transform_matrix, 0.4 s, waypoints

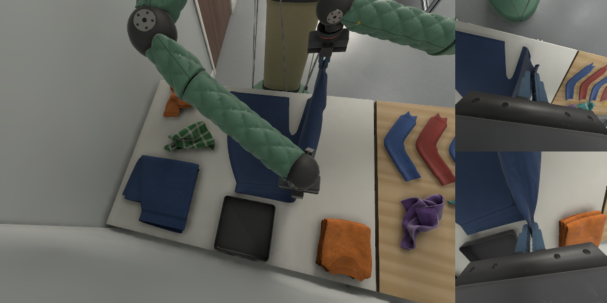R 832 109 141, 0 14 -99, 0 99 14, 7. L 401 133 248, 0 14 -99, 0 99 14, 6. Base. Camera 998 1 881, -32 -19 -93, -21 97 -13
right matrix: -1.000 -0.002 -0.003 0.832 -0.002 0.990 0.140 0.109 0.003 0.140 -0.990 0.141; gripper: 0.007
left matrix: -1.000 0.000 0.001 0.401 0.000 0.990 0.143 0.133 -0.002 0.143 -0.990 0.248; gripper: 0.006
base: 0.000 0.000 0.000

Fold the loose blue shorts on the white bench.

right matrix: -1.000 -0.001 -0.004 0.833 -0.002 0.976 0.217 0.076 0.004 0.217 -0.976 0.147
left matrix: -1.000 0.001 -0.005 0.402 0.000 0.975 0.221 0.071 0.005 0.221 -0.975 0.259
